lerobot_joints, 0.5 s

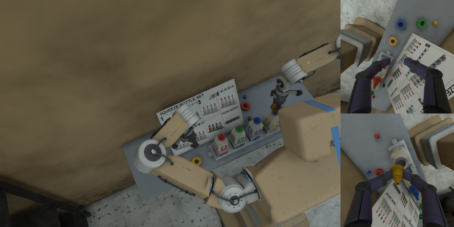R joints 110 17 -110 114 -70 10 36, 335 -147 1017, 1 0 -100, -87 50 -1, 18, tips 0 -17 146, 0 17 147. L joints 126 44 -123 122 -71 17 14, 332 305 1060, 0 0 -100, 87 50 0, 28, tips 0 22 146, 0 -22 146. Torso joints 581. Base. Camera -113 416 2286, 45 -7 -89, -40 -91 -13
{"right_j1.pos": 109.6, "right_j2.pos": 16.8, "right_j3.pos": -109.5, "right_j4.pos": 114.2, "right_j5.pos": -70.0, "right_j6.pos": 10.4, "right_j7.pos": 36.0, "right_grip.pos": 14, "right_thumb_x.pos": 0.0, "right_thumb_y.pos": -17.0, "right_thumb_z.pos": 145.7, "right_index_x.pos": 0.0, "right_index_y.pos": 17.3, "right_index_z.pos": 146.6, "left_j1.pos": 125.8, "left_j2.pos": 44.3, "left_j3.pos": -122.7, "left_j4.pos": 122.3, "left_j5.pos": -71.2, "left_j6.pos": 17.4, "left_j7.pos": 13.8, "left_grip.pos": 22, "left_thumb_x.pos": 0.0, "left_thumb_y.pos": 22.2, "left_thumb_z.pos": 145.7, "left_index_x.pos": 0.0, "left_index_y.pos": -22.0, "left_index_z.pos": 146.5, "t1.pos": 581.3, "forward.pos": 0.0, "left.pos": 0.0, "turn_left.pos": 0.0}

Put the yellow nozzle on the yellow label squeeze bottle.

{"right_j1.pos": 108.3, "right_j2.pos": 17.2, "right_j3.pos": -109.6, "right_j4.pos": 117.0, "right_j5.pos": -69.8, "right_j6.pos": 8.7, "right_j7.pos": 38.3, "right_grip.pos": 2, "right_thumb_x.pos": 0.0, "right_thumb_y.pos": -12.6, "right_thumb_z.pos": 144.1, "right_index_x.pos": 0.0, "right_index_y.pos": 10.2, "right_index_z.pos": 144.5, "left_j1.pos": 125.9, "left_j2.pos": 44.3, "left_j3.pos": -122.6, "left_j4.pos": 122.4, "left_j5.pos": -71.2, "left_j6.pos": 17.3, "left_j7.pos": 13.9, "left_grip.pos": 22, "left_thumb_x.pos": 0.0, "left_thumb_y.pos": 22.3, "left_thumb_z.pos": 145.6, "left_index_x.pos": 0.0, "left_index_y.pos": -22.0, "left_index_z.pos": 146.4, "t1.pos": 581.3, "forward.pos": 0.0, "left.pos": 0.0, "turn_left.pos": 0.0}
